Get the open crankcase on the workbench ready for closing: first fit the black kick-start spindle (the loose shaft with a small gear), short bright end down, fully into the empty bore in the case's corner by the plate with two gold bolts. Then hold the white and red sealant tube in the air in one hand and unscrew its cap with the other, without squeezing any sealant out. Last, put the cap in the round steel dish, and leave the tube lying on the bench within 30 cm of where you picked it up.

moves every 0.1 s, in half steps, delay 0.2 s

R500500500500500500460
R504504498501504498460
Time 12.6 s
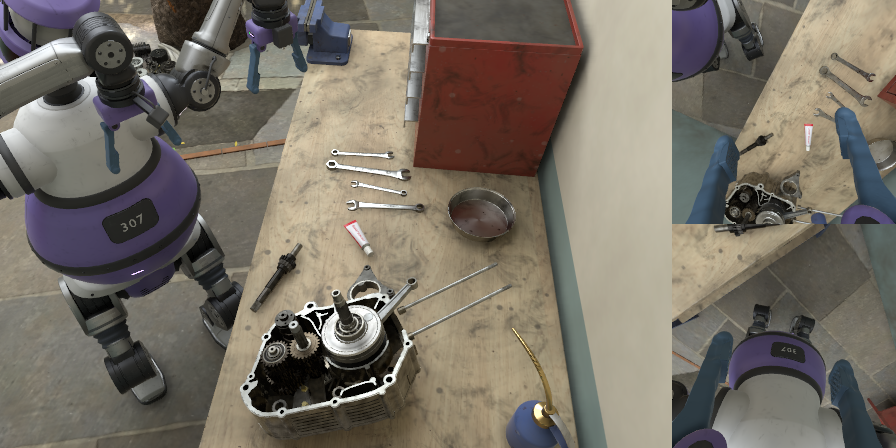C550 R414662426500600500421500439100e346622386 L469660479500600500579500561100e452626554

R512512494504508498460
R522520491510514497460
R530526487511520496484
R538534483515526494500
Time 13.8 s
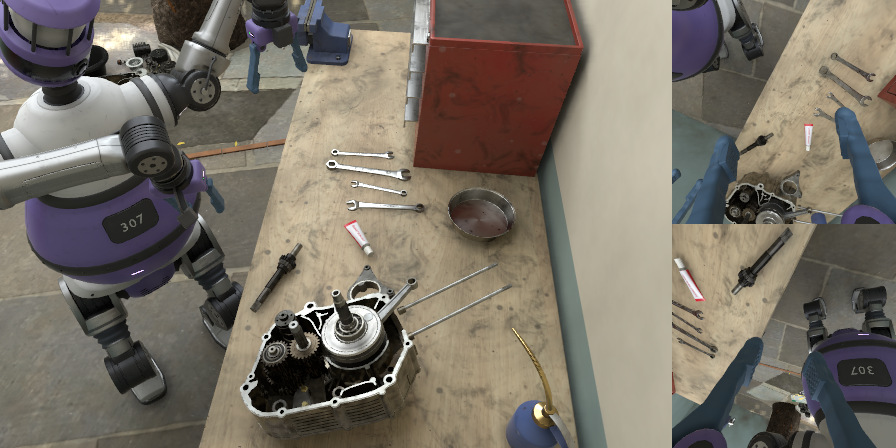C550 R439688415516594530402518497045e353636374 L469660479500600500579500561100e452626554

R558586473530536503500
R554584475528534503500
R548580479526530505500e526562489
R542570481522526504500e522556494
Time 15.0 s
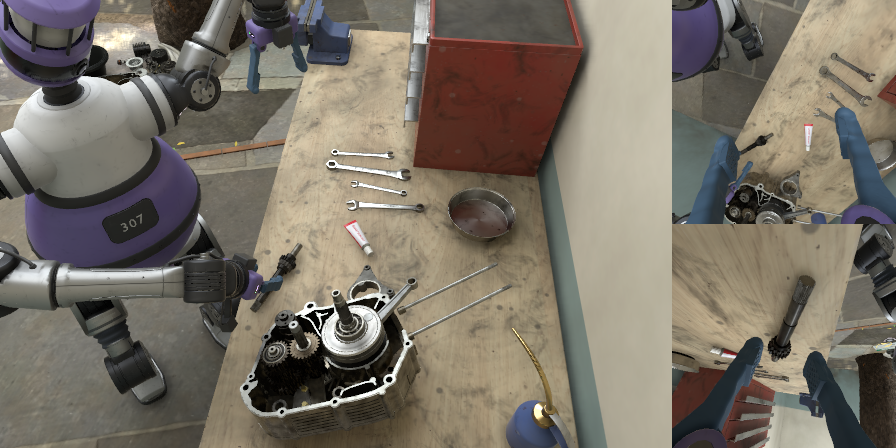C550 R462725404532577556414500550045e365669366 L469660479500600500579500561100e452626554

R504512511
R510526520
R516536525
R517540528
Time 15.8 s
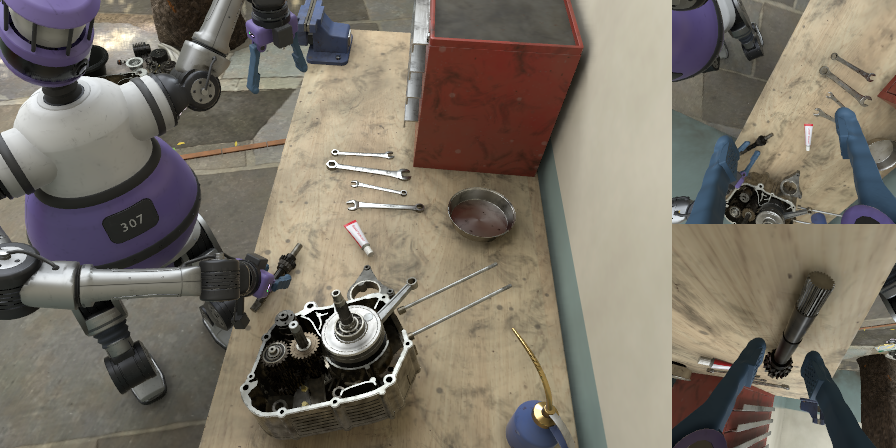C550 R466734412532577556413500550040e370674369 L469660479500600500579500561100e452626554

R502510507
hold
R500500500
R500500500500500500460
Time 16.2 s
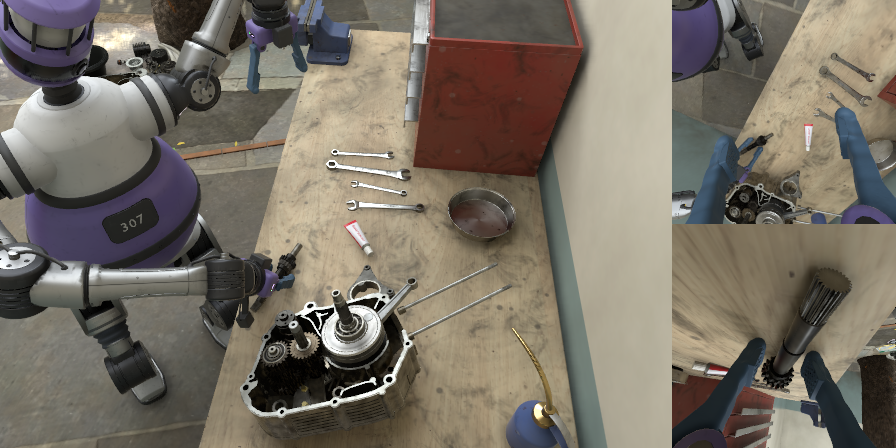C550 R467737413532577556413500550040e372677371 L469660479500600500579500561100e452626554

hold
hold
hold
hold
hold
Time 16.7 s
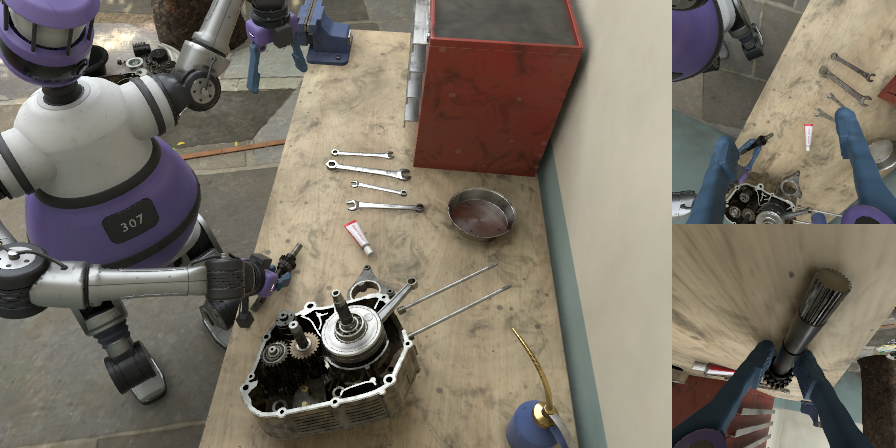C550 R467737413532577556413500550017e372677371 L469660479500600500579500561100e452626554

R500492500
R500478500
R502462501
R500452500
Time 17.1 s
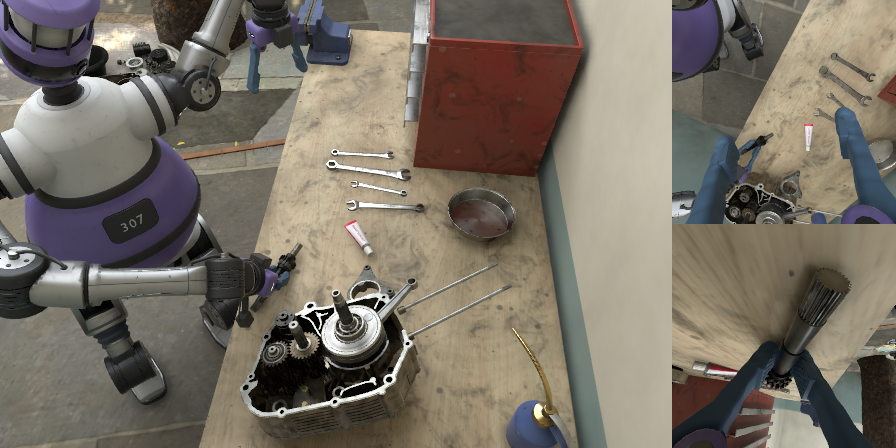C550 R467736413532577556413500550016e372676371 L469660479500600500579500561100e452626554

R500450500
R500458500
R500474500
hold
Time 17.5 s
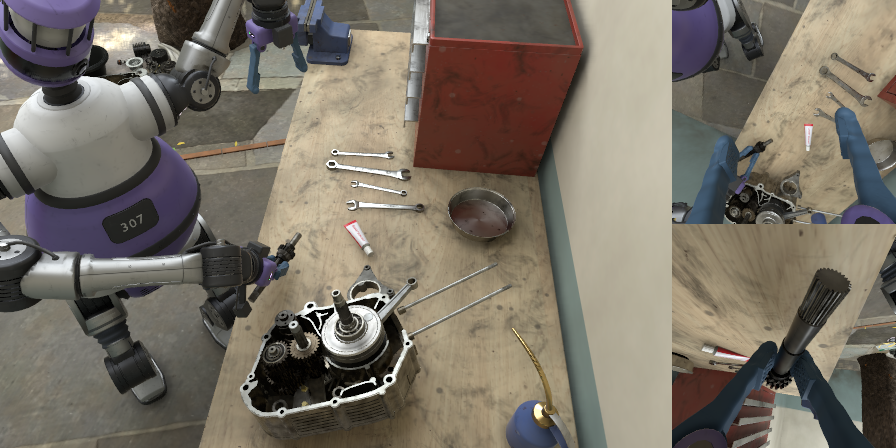C550 R467726414532577555413500550016e371672371 L469660479500600500579500561100e452626554

hold
hold
R498482499
R500466497498498496500e494476501
R498462489493494490500e490472497
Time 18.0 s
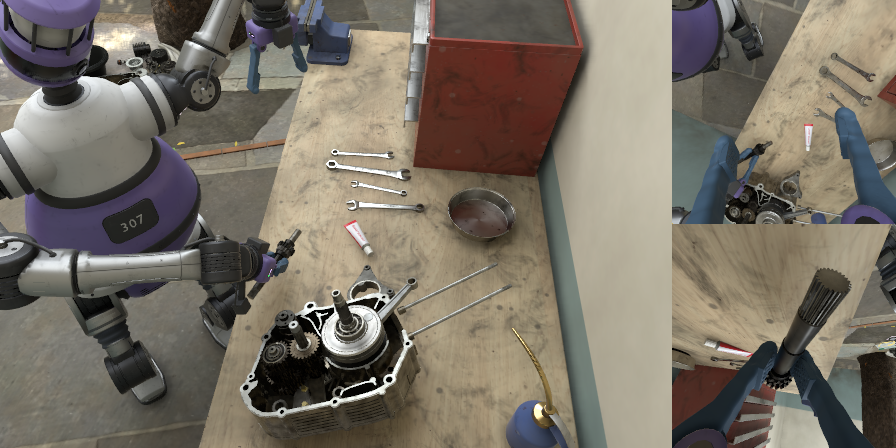C550 R467724413532577556413500550016e371670371 L469660479500600500579500561100e452626554

R498466479489490482500e483478490
R498466469485484474500
R498466463478480469500
R497464460475480466500
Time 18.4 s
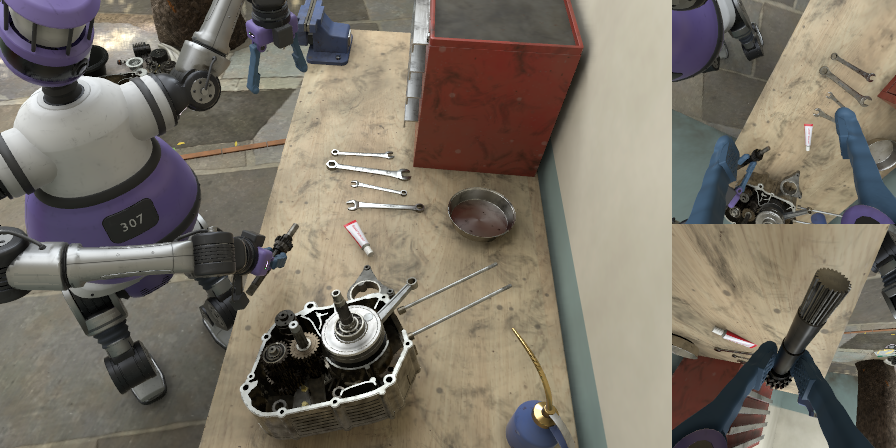C550 R467717411536577553412509546016e369665370 L469660479500600500579500561100e452626554

R497464460475478466500
R497464460474478465500
R498466459472478467500
R497466458471480468500
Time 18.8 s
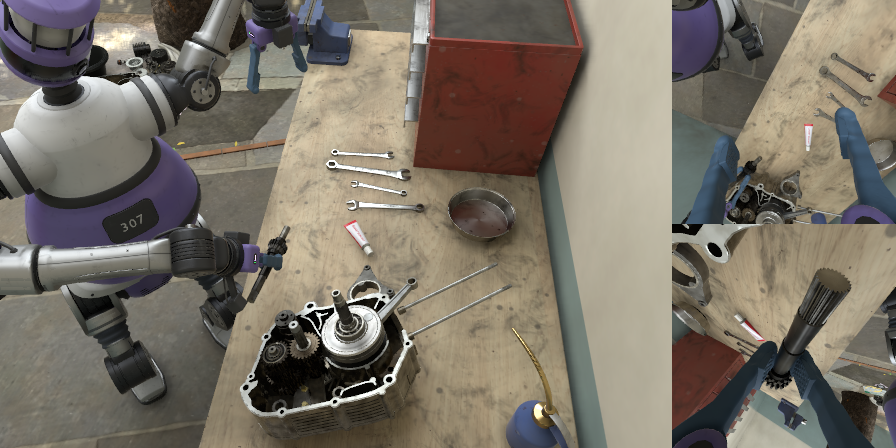C550 R467710403547576546412538528016e362662365 L469660479500600500579500561100e452626554

R498468459470480470500
R497468460467480470500
R497468460467480470500
R497470458466480472500e470490487
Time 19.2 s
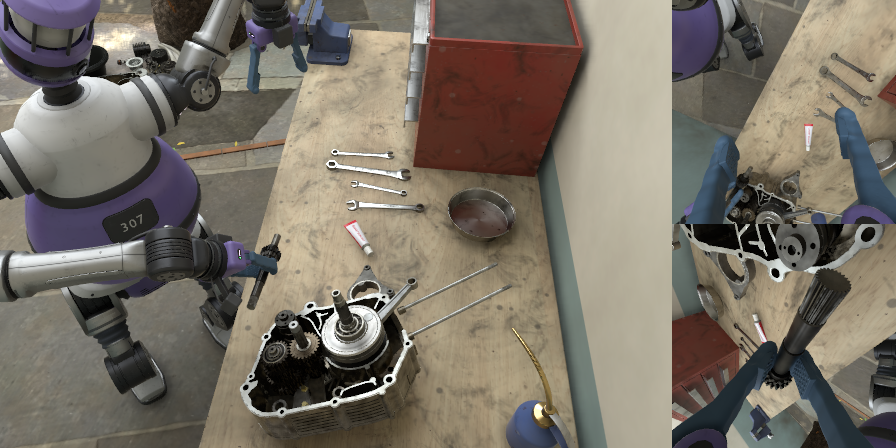C550 R466703394558572537421562503016e355661361 L469660479500600500579500561100e452626554

R497472458465482474500
R496472459463484472500
R497472460462482474500
R497474458462484477500
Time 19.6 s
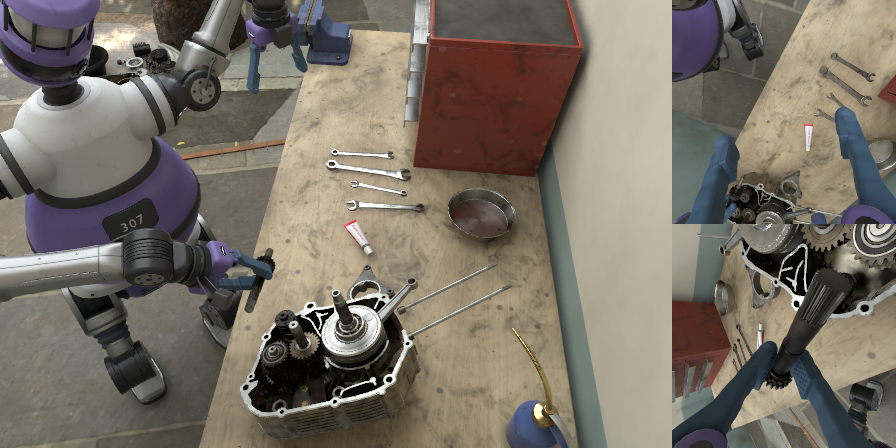C550 R465697384568568528438574473016e348659358 L469660479500600500579500561100e452626554

R497476458461484478500
R496476459460486477500
R497476460458486479500
R497478460457486480500
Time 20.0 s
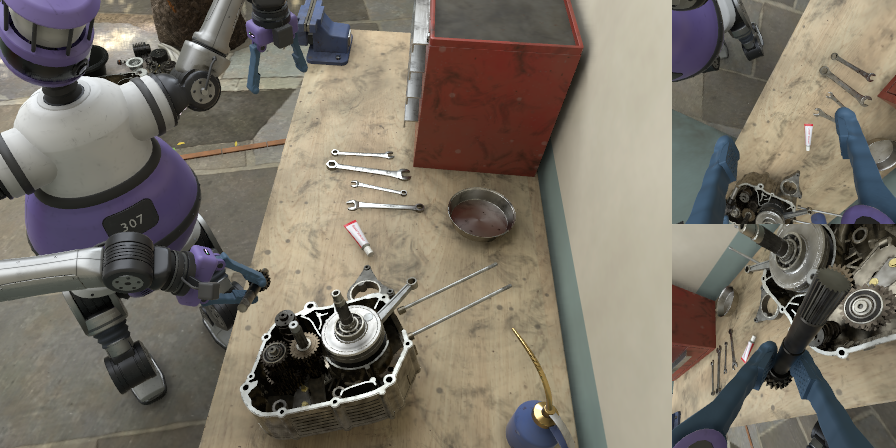C550 R465691375577561518457571445016e343659356 L469660479500600500579500561100e452626554

R497478458459488482500e478492496
R494480458458490483500
R496480459455490484500
R496480459454490485500
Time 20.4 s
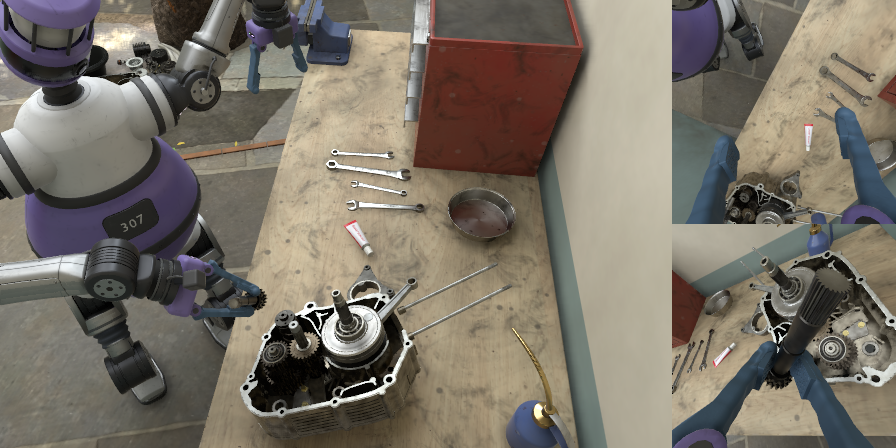C550 R464687366584553508474554420016e338658354 L469660479500600500579500561100e452627554

R496482459455492486500
R496484459454494488500
R496486459453494490500
R499488462456494489500
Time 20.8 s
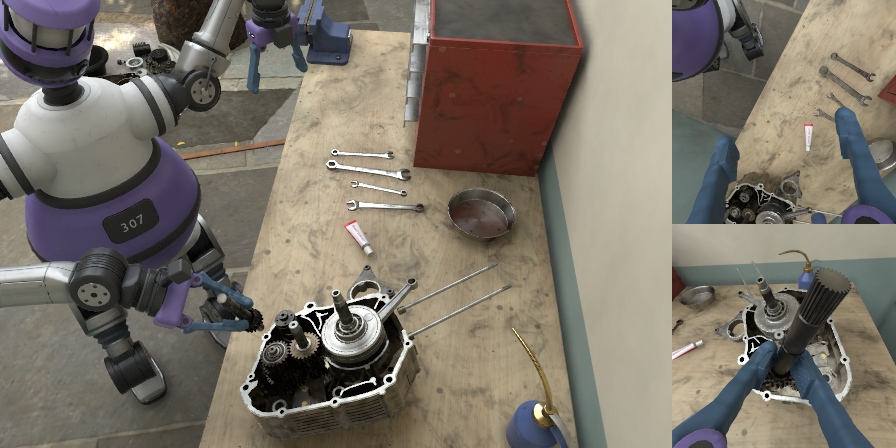C550 R463683357590544497485526405016e334657354 L469660479500600500579500561100e452627554

R500496463460494490500
R504518468470496493500
R509538474482498497500
R513550482491500498500
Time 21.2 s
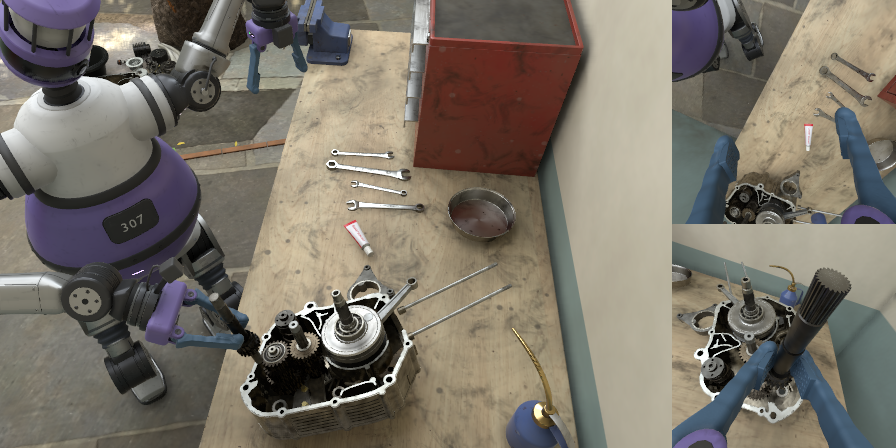C550 R463681348593535488490493401016e332656353 L469660479500600500579500561100e452627554

R514552488
R513544492
R509532494
R504516498
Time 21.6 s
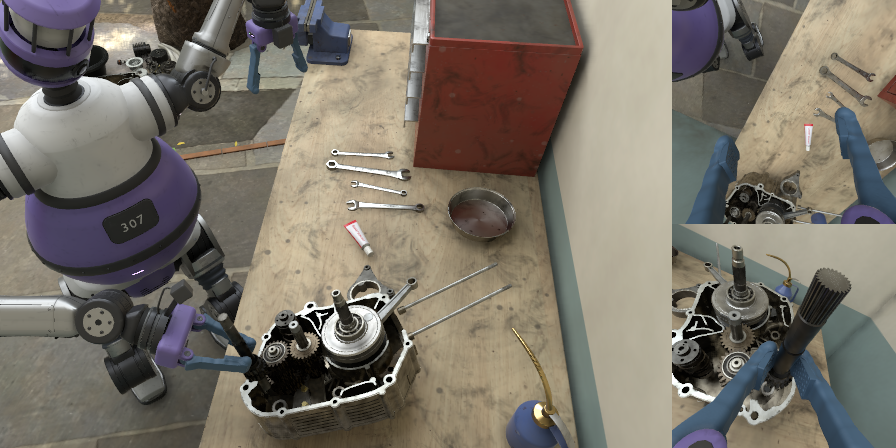C550 R466691344594532486491485402016e334665351 L469660479500600500579500561100e452627554

hold
hold
hold
hold
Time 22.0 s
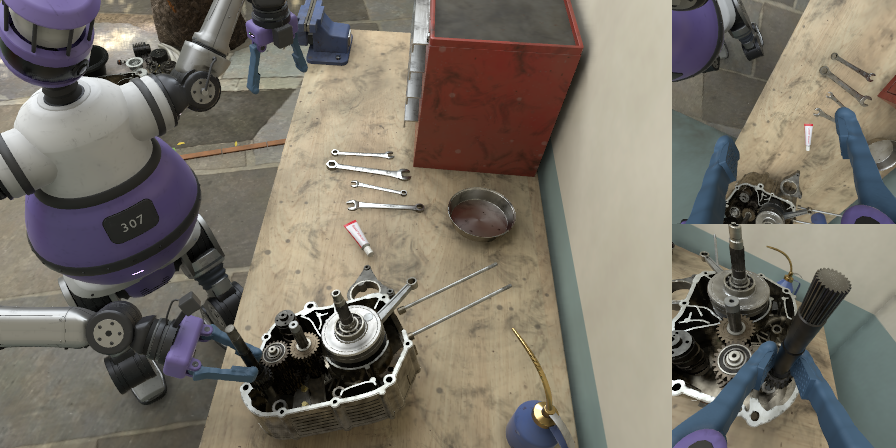C550 R467696343594532486491485402016e336669351 L469660479500600500579500561100e452627554

R504512498498500499500
R506524495
R508528496
R505520496
R504514498
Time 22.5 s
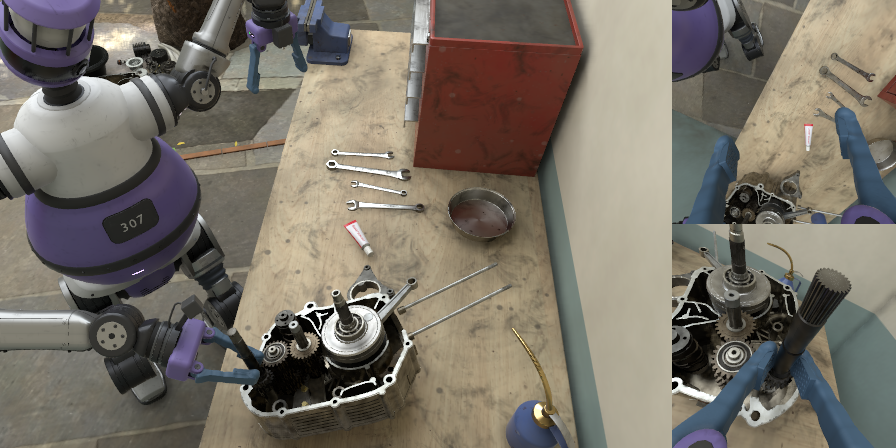C550 R468699343594532486491484402016e336671350 L469660479500600500579500561100e452627554

R502512497
R503512500
R503510500
R501506498
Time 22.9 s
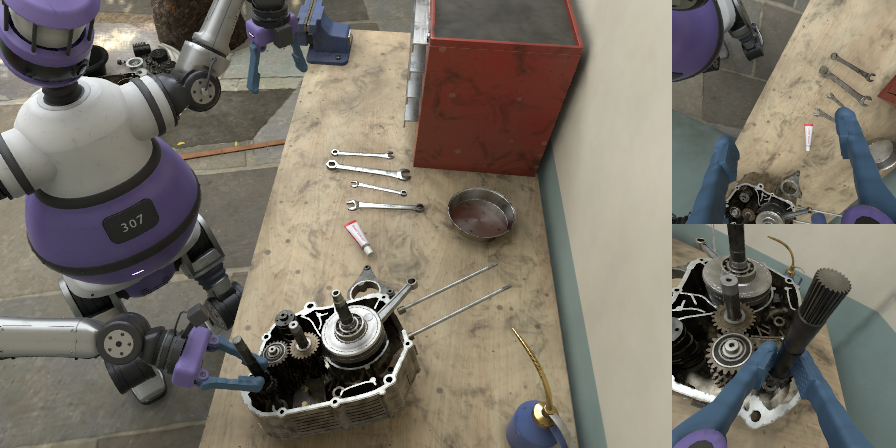C550 R469703342594532486491484402016e338675350 L469660479500600500579500561100e452627554

hold
hold
hold
R503508500
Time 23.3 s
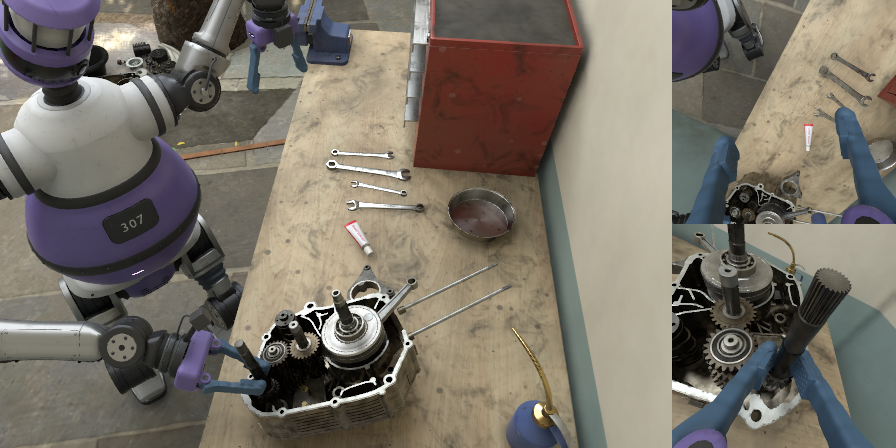C550 R469705342594532486491484402016e338676350 L469660479500600500579500561100e452627554

R504516498
R505518496
R504516498
R504512498
R503508500
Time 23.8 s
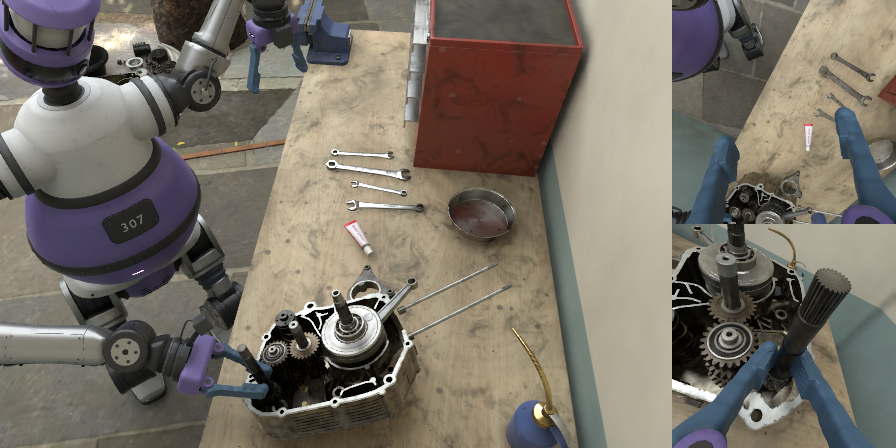C550 R470708341594531486491484402016e339679350 L469660479500600500579500561100e452627554

R501504498
hold
hold
R500500500
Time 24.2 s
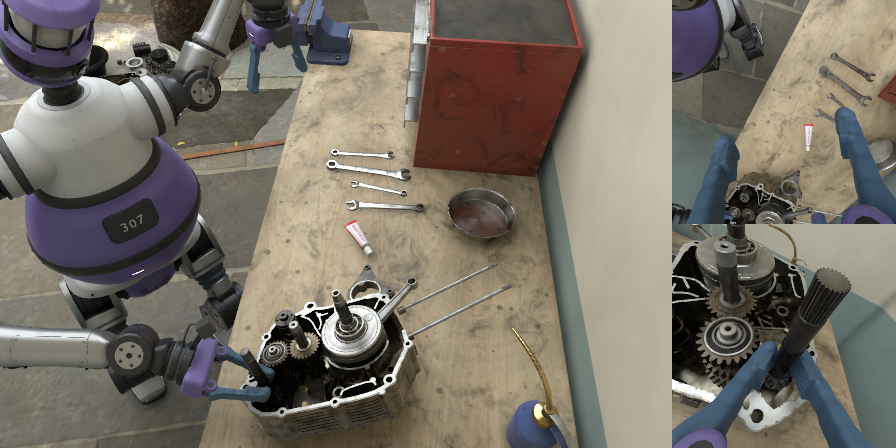C550 R471709341594531486491484402016e340680350 L469660479500600500579500561100e452627554

R499498502499500502510 L501500498500498500460
L504502495500494500460
R497496500 L508506493500488500460e514502495
R486492502 L511510488500480500500e520506493
R474486505 L515514484498472499462e512500491
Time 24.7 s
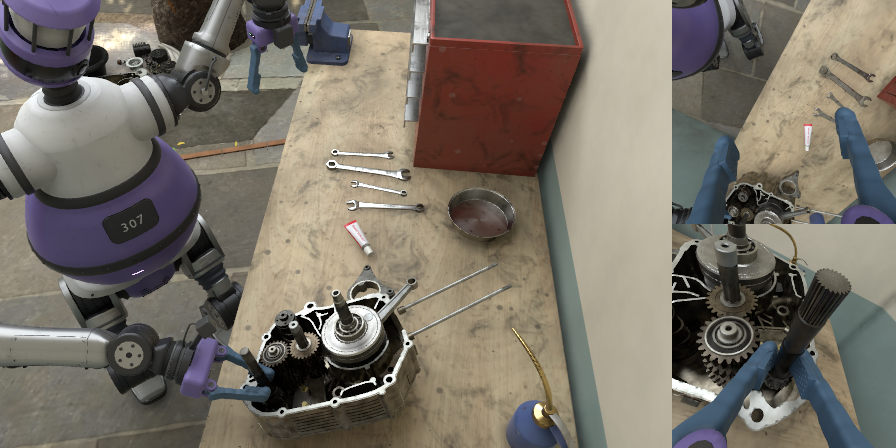C550 R471709341594532486491484402021e340680350 L469660478500600500578500563100e452626554

R460480507 L518516479498466499500e507496488
R451476508500500500518 L521520476497460500500e515498484
R449478512 L526524472497452500500e517496480
R445476516 L533528470497446500500e522498477
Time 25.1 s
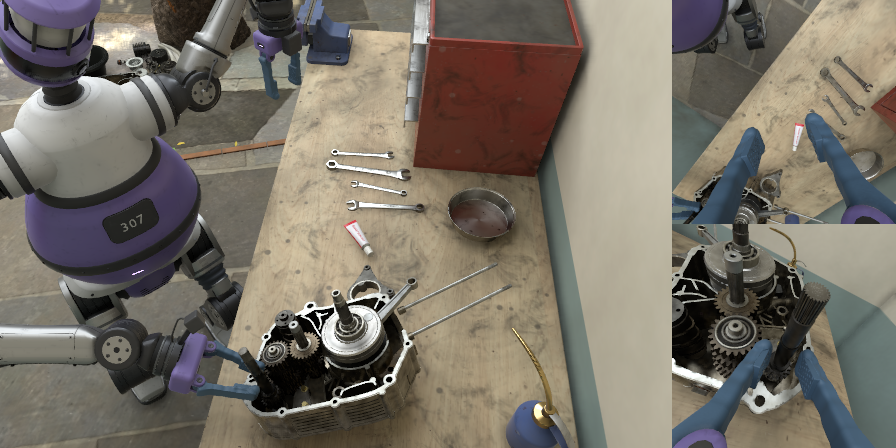C550 R465706342594532486491484402027e334678349 L472663475500600499564500577045e455626552

R436472522 L534532465497440500500e529504472
R430470523 L534538461497434500500e530504470
R436472522 L538540459497430500500e531504468
R447476520 L541542458497430500500e534508465
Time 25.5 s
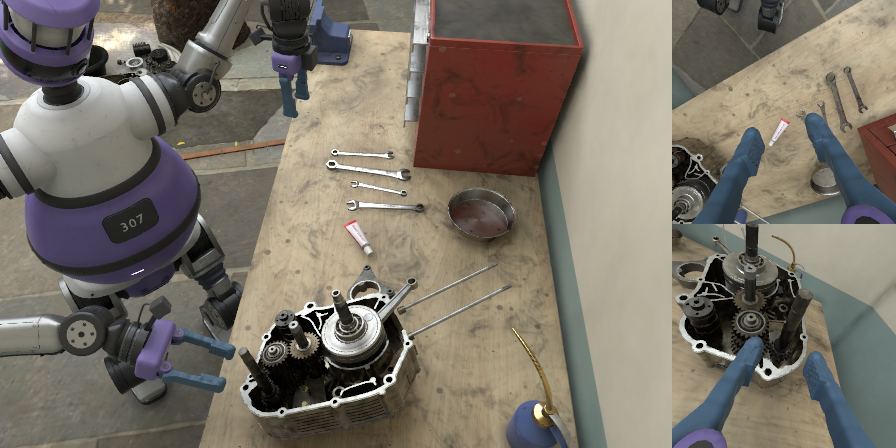C550 R452701346594532486490484402045e321677347 L479669468500600498528502596045e461626546

R461482516 L538546459497430500500e528506466
R473488510 L538548459496430499500e526504465
R486494505 L540548457494430501500e529506464
L540550457496428502500e533514462
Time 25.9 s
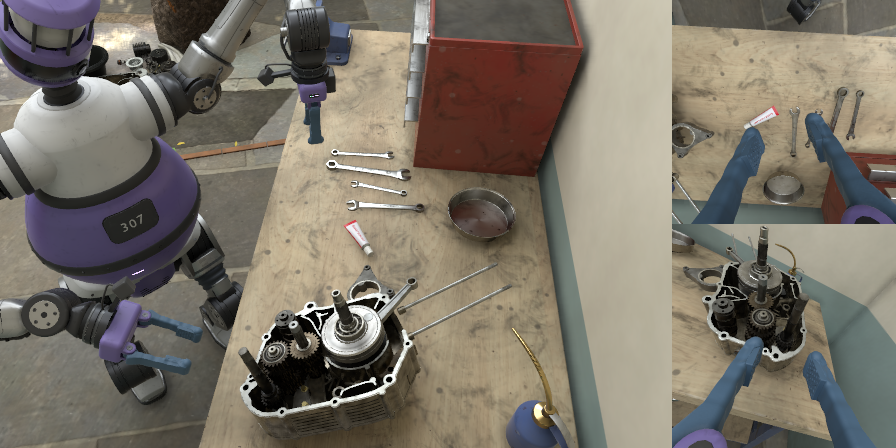C550 R440695350594532486491483402045e309674347 L487679459501600497475503597045e467627538

L541554458496428502500e527512460
L538556459494430501500e527514460
L538556459494430501500e526514459
R500500500 L538558459495430504500e530520457
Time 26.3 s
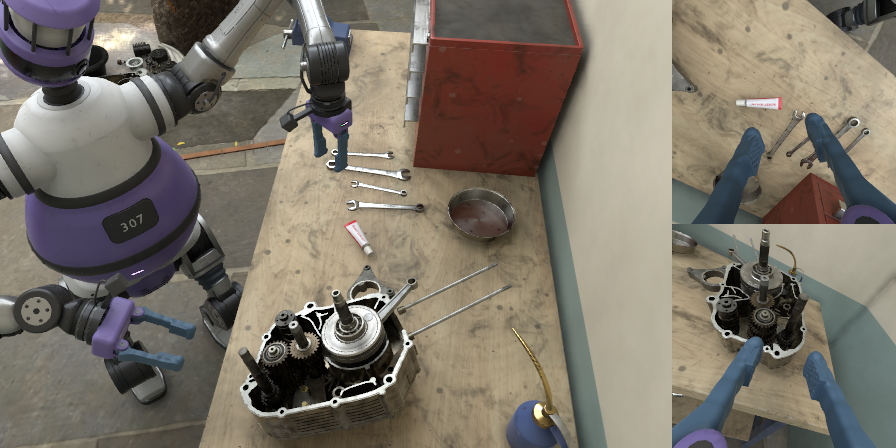C550 R439695350594532486491484402045e307674347 L496690450502600495429504570045e474629529

L538558459495430504500e533526460
L537558460495434504500e530526460
L534554465496440502500e523524462
L530550467496446502500e522526467
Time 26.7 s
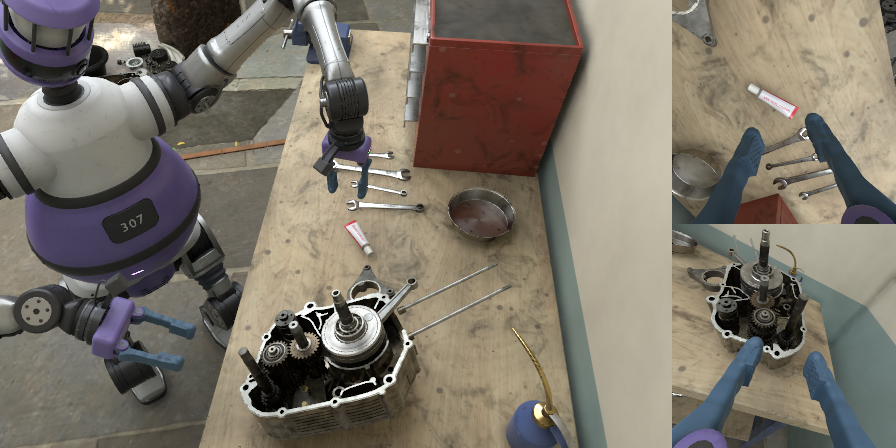C550 R439695350594532486491484402045e308674347 L504703440502600494403504524045e480633519

L526544472494452501500e517522470
L522538477496460502500e515520476
L517530480497468500500e516524482
L515526484497474500500
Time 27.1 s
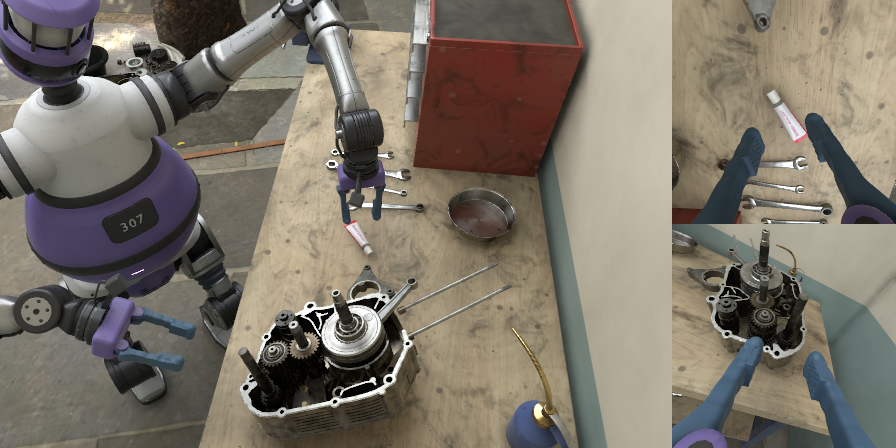C550 R439695350594532486491484402045e308674347 L511714433503600492402502482045e485638511

L511520488497480500500
L508512493499486502500
hold
L501502498
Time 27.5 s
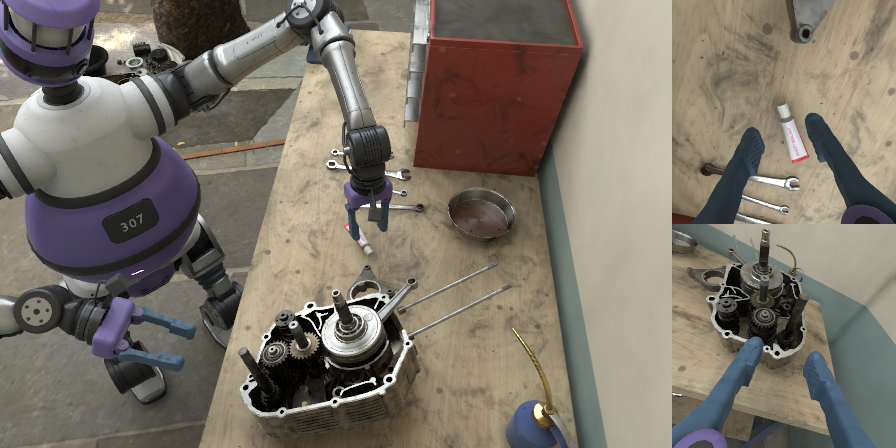C550 R439695350594532486491484402045e308674347 L514720430504600491408500462045e487642507

L500500500498500499500
hold
hold
L500518497500500500495
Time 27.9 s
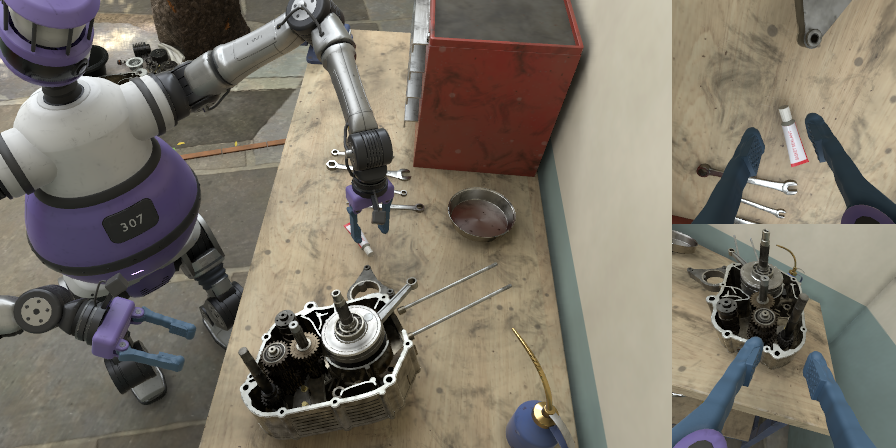C550 R439695350594532486491484402045e308674347 L515721429504600491409500459045e487642506

L501536496
L502548497
L502550497
L500544497
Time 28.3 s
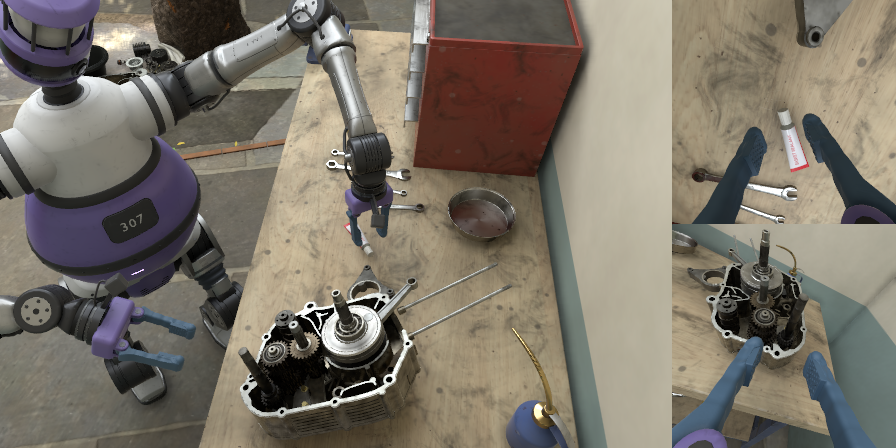C550 R439695350594532486491484402045e308674347 L515725429504600491409500459040e488643505

L500534497
L501526498
L502522497500500500460
L501512498
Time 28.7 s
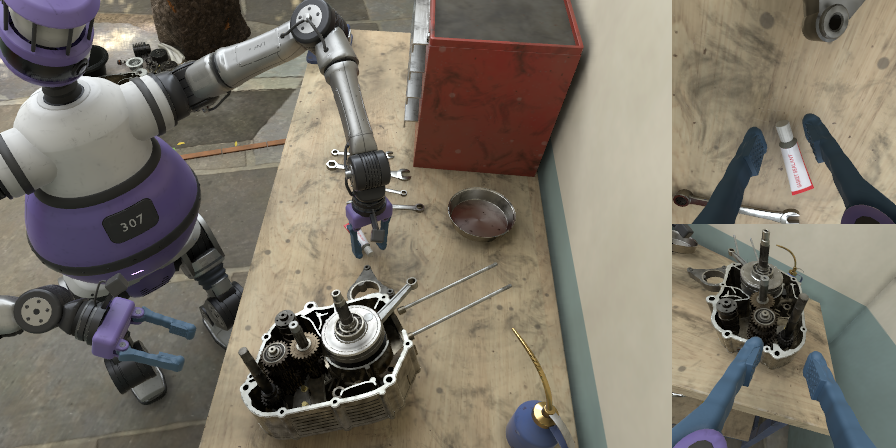C550 R439695350594532486491484402045e308674347 L515734428504600491409500459040e490646502

hold
hold
hold
hold
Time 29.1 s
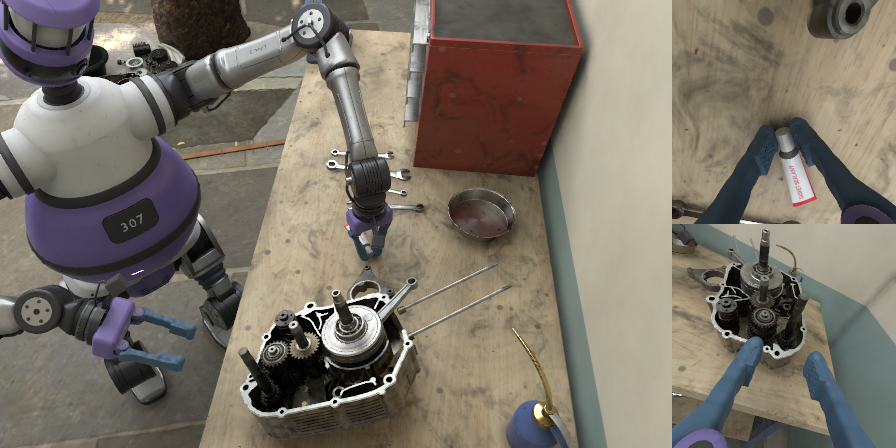C550 R439695350594532486491484402045e308674347 L515737428504600491409500459015e490648501

L500496500
L500482500
L500464500
L496444502499504502500
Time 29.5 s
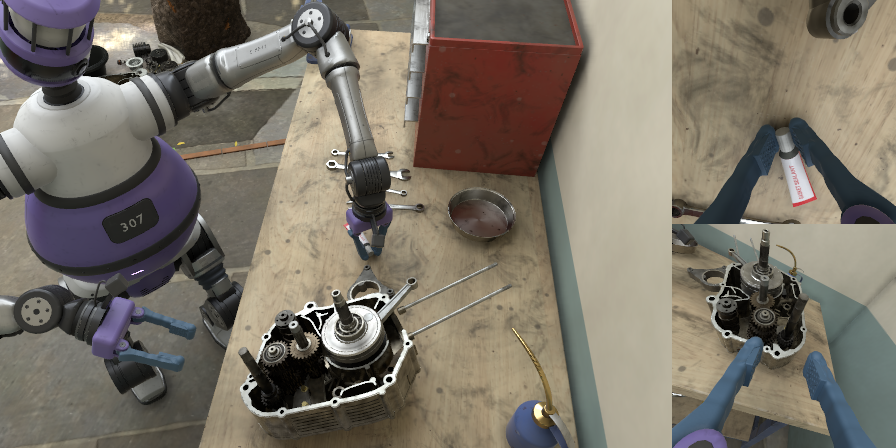C550 R439695350594532486491484402045e308674347 L515736428504600491409500459014e490647501

L490434503498508506500
L477434508495518514500
L463438512490528523500
L451436516486538529500e509522554
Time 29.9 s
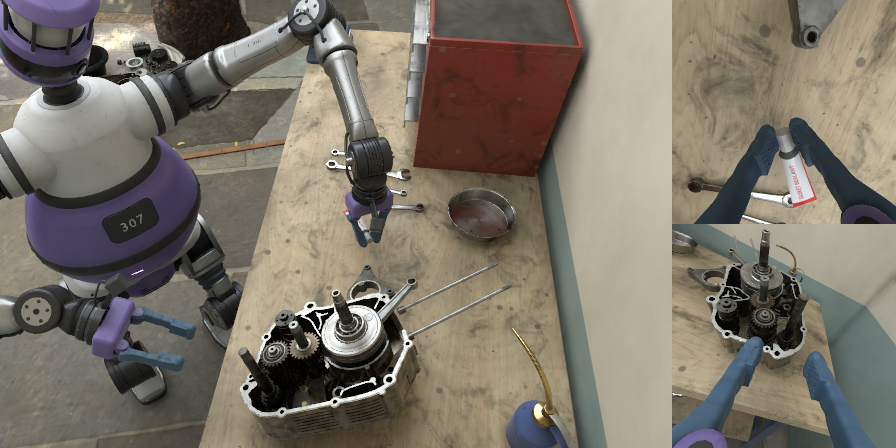C550 R439695350594532486491484402045e308674347 L514724428501599489407496463014e488644505

L444432518482544534500
L443432520479544534500
R499498502501500498497 L443432520475544534500
R498492513501498498500 L441434518473544532500
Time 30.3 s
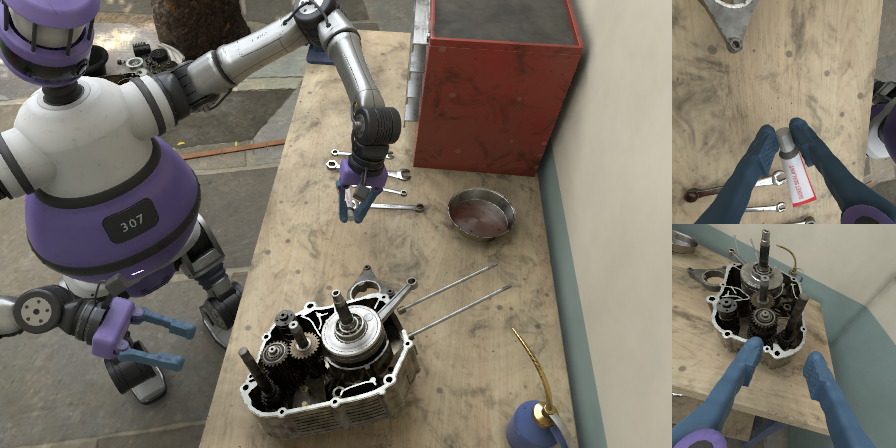C550 R439695350594532486491484402045e307674347 L503709432475595481404473493014e490647516

R497482530500494497500 L441434518470542533500
R496472549500490497500 L441436518466540532500
R493464562501488496500 L442438521464538531500
R491454578502486494500 L442440521462536531500
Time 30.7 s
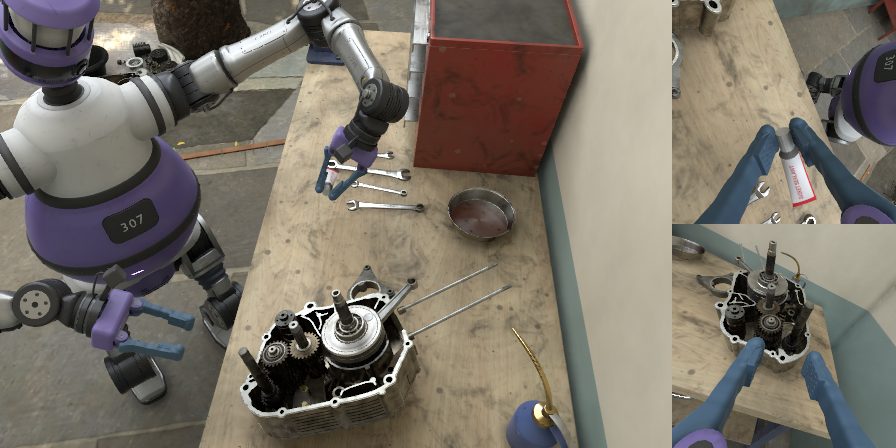C550 R438692355595530489494484401042e307673347 L490695436447581474416455530014e491652524

R490450590502484494500e498476503 L443440520458532529500
R489448599500480493500e504474505 L444442521456530529500
R489448602502480491500e508480503 L446444522456528529500
R491454603502480491500 L444446521453524530500
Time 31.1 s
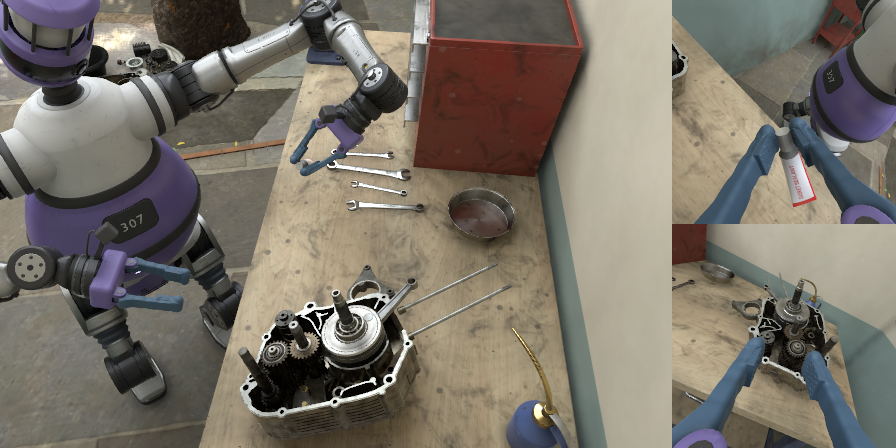C550 R436683370596527498502485401042e307670348 L479683440427561470436453560014e492659531

R489456604502480491500 L446446519451520528500
R487458605502480491500 L447448520450518527500
R487462608502478491500 L446450522448514529500
R488466606502478491500 L447454520448510529500
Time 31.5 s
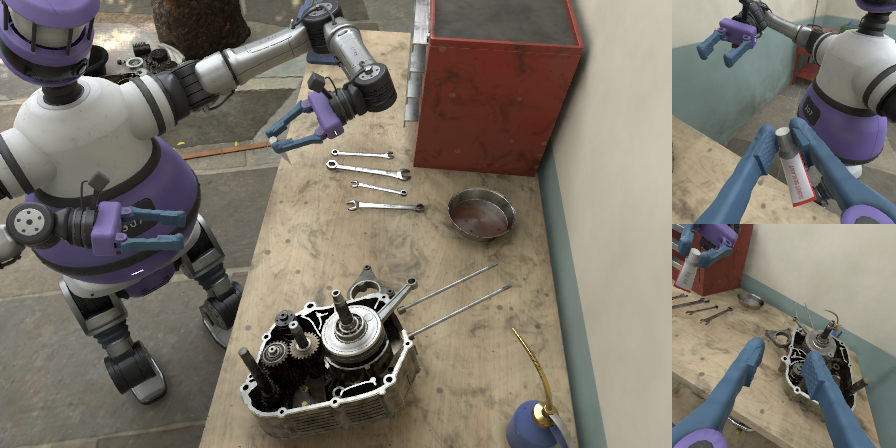C550 R434671396597520514518485403042e310666348 L465669445409529469461471587014e492666537

R489468609500478490500 L450456520450508527500
R487472610501478488500e556500505 L456460519455504524500
R487476608503480490500 L462466517462502521500
R493480602502482491500 L469474514468502519500
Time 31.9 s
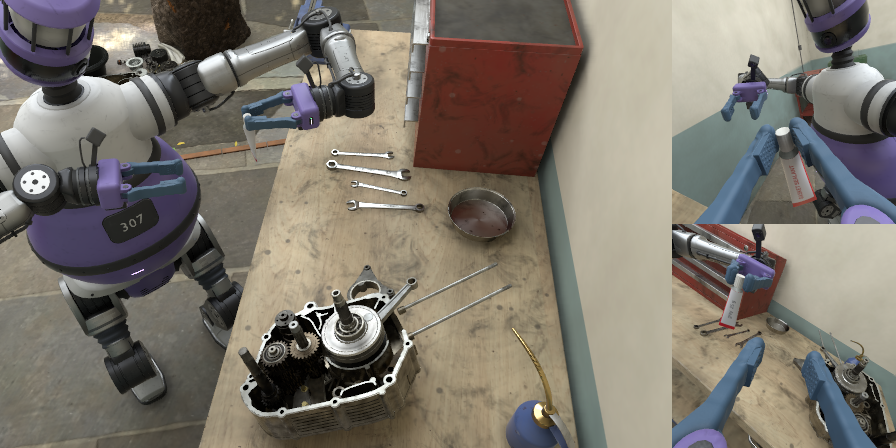C550 R431665417595514528530484406042e319665349 L455660450405501470470497595014e490672543

R503486592502484491500 L474478511474502515500e497502508
R519492572502488494500 L481484508480500510500e496496505
R531496548501492496500 L486490505487500508500
R532500531 L493496502
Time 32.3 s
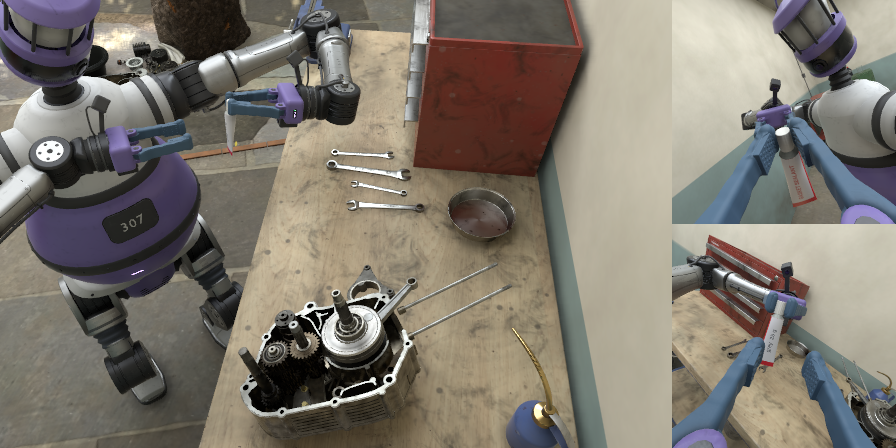C550 R431660441590507542543483411042e334666351 L448653453406479474470518594014e490675546

R527502518 L500498500499500502500
R515502506
hold
hold
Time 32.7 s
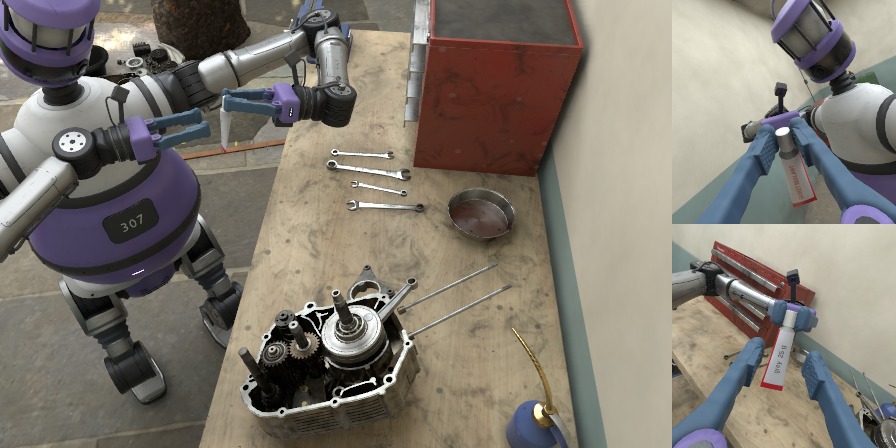C550 R437660447590506544544482412042e346667355 L446653453406475475470521593014e489675546

hold
hold
R514500508
R529500514
R534502518500500503500
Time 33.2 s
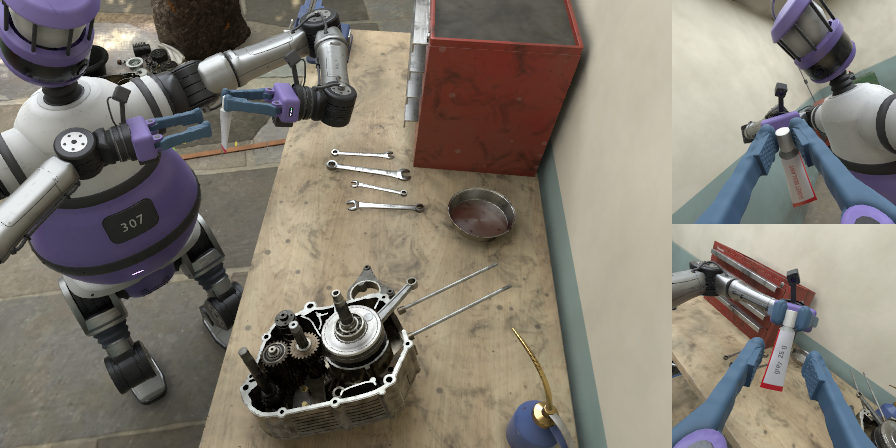C550 R437660447590505544544482412042e346667355 L446652453406475475470521593014e489675546

R531502516
R524500511
R520502510500500500479
R512502507
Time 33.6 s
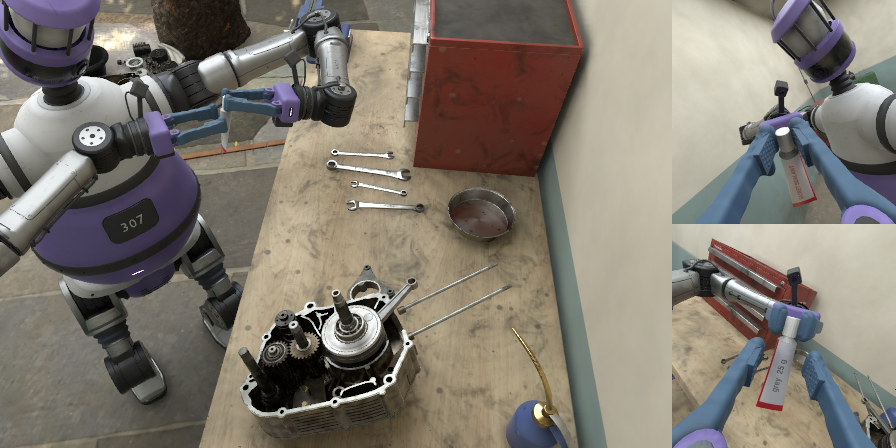C550 R444661451589506544545483412042e353667358 L446652453406475475470521593014e489675546

hold
hold
hold
hold
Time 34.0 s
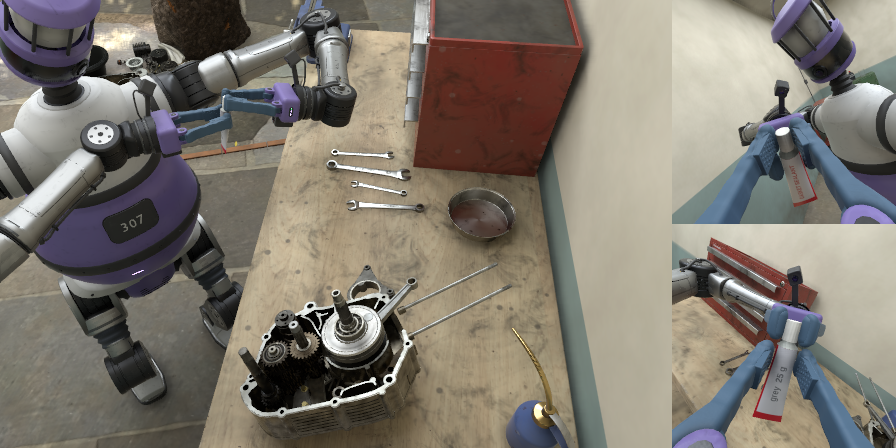C550 R447661452589506544545483412023e355667360 L446652453406475475470521593014e489675546

L500500500498500499518
hold
hold
hold
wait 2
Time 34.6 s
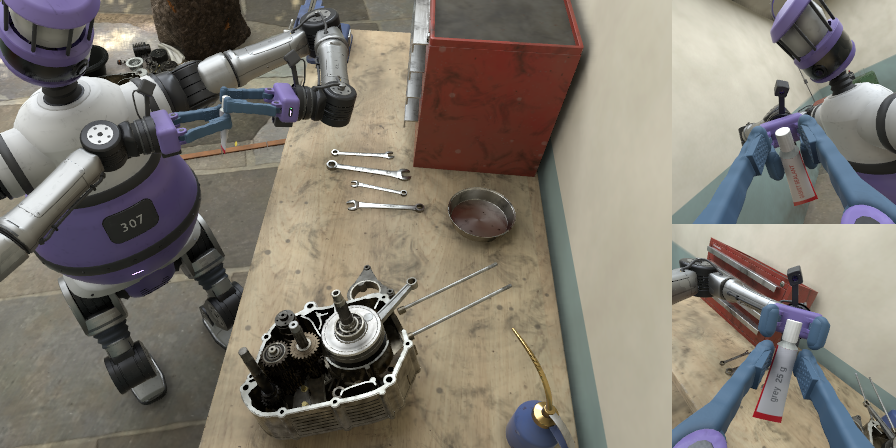C550 R447661452589506544545483412023e355667360 L446652453406475475470522593032e489675546

L502502501
L516506505
L531508508
L533508510496498492500
L526504509490496483500
L515498506486494472500
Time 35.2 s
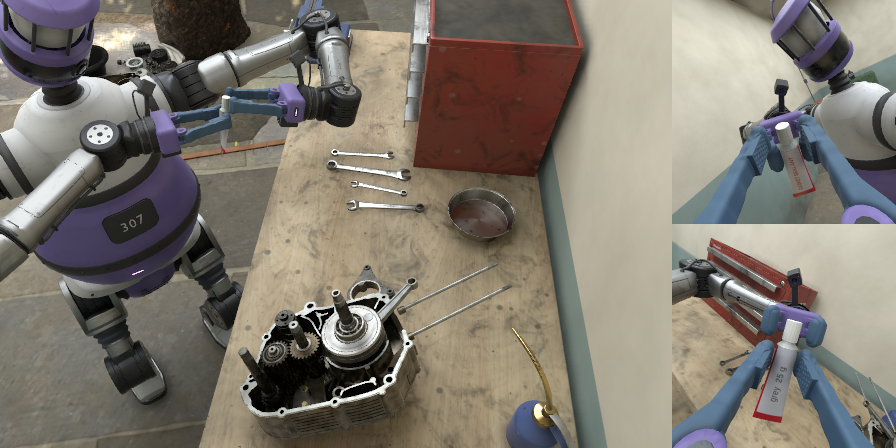C550 R447661452589506544545483412023e355667360 L450653454406475475470522593032e489675547

L506494502480492463500
L502492501476490455500
L499490502474492448500
L499490502470496440500
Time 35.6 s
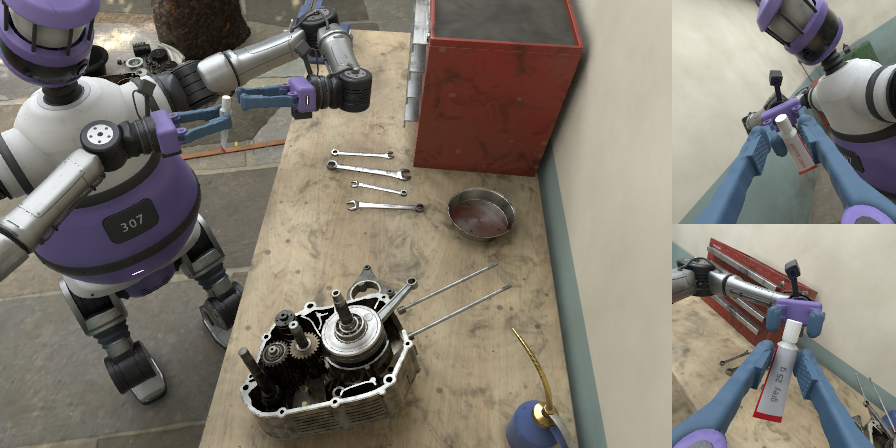C550 R447661452589506544545483412023e355667360 L454653456404492473471537588032e489674547

L497488500468498436500
L494488501467504433500
L494490501470508430500e498458483
L494490501473514430500e498456479
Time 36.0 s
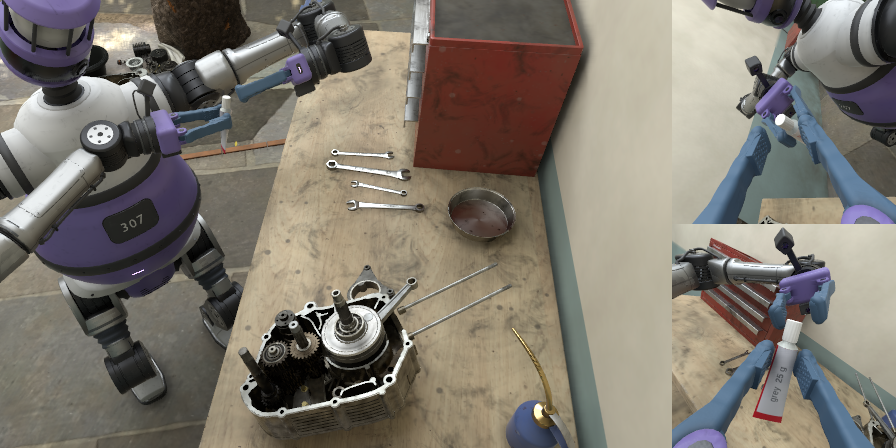C550 R447661452589506544545483412023e355667360 L453651456409526467491565576032e488669546

L493490500475518429500
L491490498480522430500
L491492498485526434500
L491494498489526442500
